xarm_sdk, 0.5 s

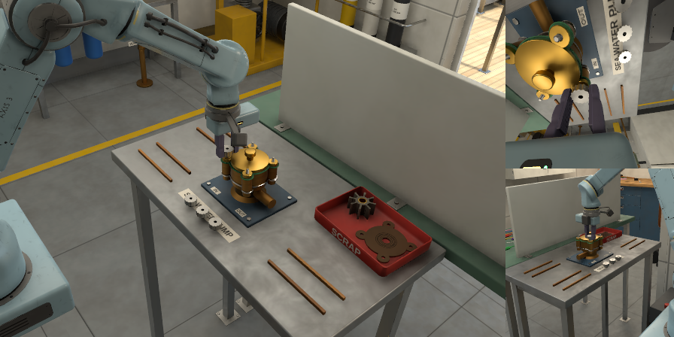R 536 -124 118, 0 0 -100, -100 7 0, 24. Base. Camera 31 -811 717, 52 61 -60, 78 -63 4
arm.set_servo_cartesian([535.9, -124.3, 117.9, 180.0, 0.0, -93.8])
arm.set_gripper_position(289)
base.move(0.0, 0.0, 0.0)

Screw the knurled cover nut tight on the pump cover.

arm.set_servo_cartesian([543.6, -113.9, 117.8, 180.0, 0.0, -155.4])
arm.set_gripper_position(176)
base.move(0.1, 0.0, 0.0)
